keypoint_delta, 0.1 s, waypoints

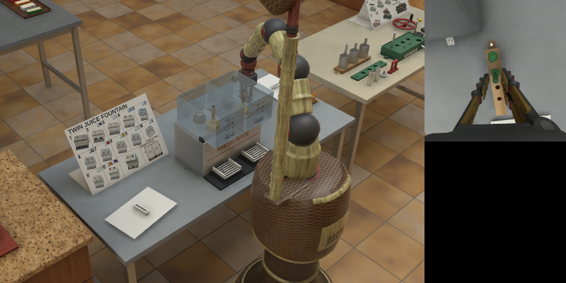R 185 1537 2333, 0 100 0, -59 0 81, 30. Base. Camera 1616, 1 61 79, 100 -1 0

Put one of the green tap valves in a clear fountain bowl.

R501499500485501520512500483 B500501500
